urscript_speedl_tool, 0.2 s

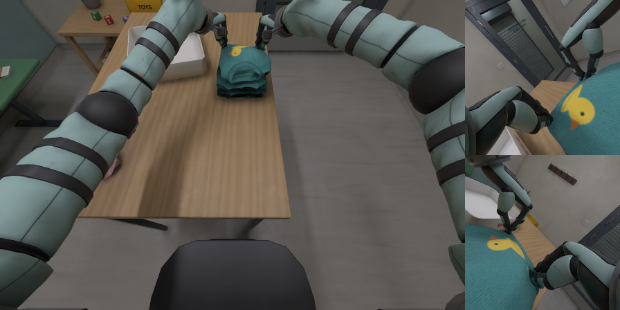R 86 333 565, -20 96 19, -29 -25 93, 0, tips 13 30 105, 18 43 106, 4 43 107. L -28 334 578, 21 96 19, -31 25 -92, 0, tips 11 -37 103, 18 -37 103, 3 -41 107. Base. Head 0 48. Camera 1240, 0 89 46, 100 0 0

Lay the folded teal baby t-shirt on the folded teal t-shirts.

speedl(in_tool([-0.002, 0.006, -0.001, 0.00, 0.00, 0.00]), a=5) # right
rq_move(255) # right
set_thumb([-0.019, -0.121, 0.080]) # right
set_index([0.015, 0.103, 0.054]) # right
set_middle([-0.007, 0.082, 0.033]) # right
speedl(in_tool([-0.003, -0.007, -0.001, 0.00, 0.00, 0.00]), a=5) # left
rq_move(255) # left
set_thumb([-0.015, 0.115, 0.070]) # left
set_index([0.016, -0.106, 0.062]) # left
set_middle([-0.009, -0.092, 0.035]) # left
set_base([0.000, 0.000, 0.00])
set_head([0.00, 0.00])
